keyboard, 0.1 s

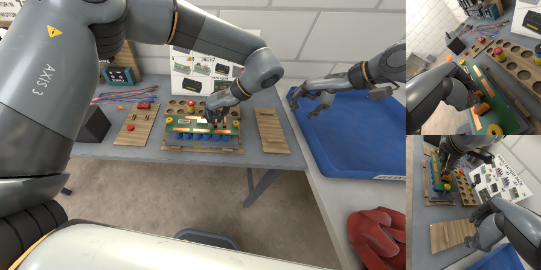R 318 322 357, 0 100 0, -67 0 74, 32, tips 16 22 123, 26 71 124, 6 71 124, -13 41 67. L 46 379 376, 0 100 0, 99 0 -13, 2, tips 16 -36 123, 24 -55 125, 6 -55 124, -13 -42 57. Base. Head 9 52. Camera 496, 0 78 62, 100 0 0

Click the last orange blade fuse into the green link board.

L> r3 x2
